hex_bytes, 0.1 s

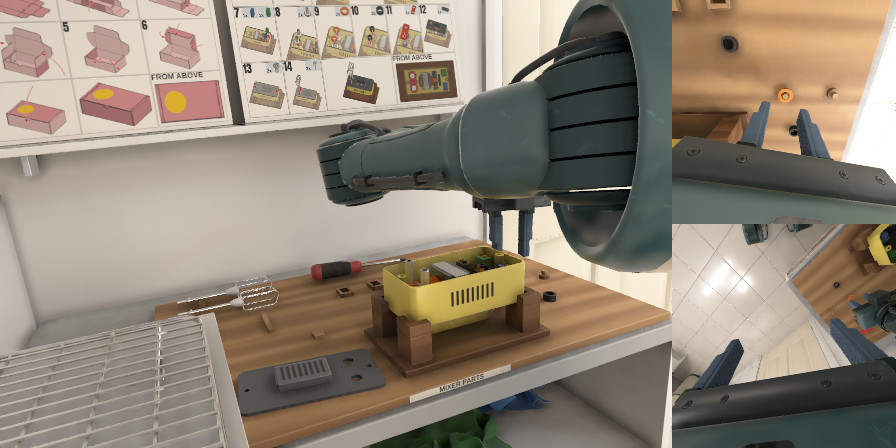R 485 -23 615, 0 100 0, -99 0 16, 110. L 269 254 723, 0 100 -1, 99 1 11, 35. Base. Camera 1213, -2 25 97, 100 9 0

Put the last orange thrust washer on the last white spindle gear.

8008008008008008000007FB7FD81B7F97F580FAE5800800800
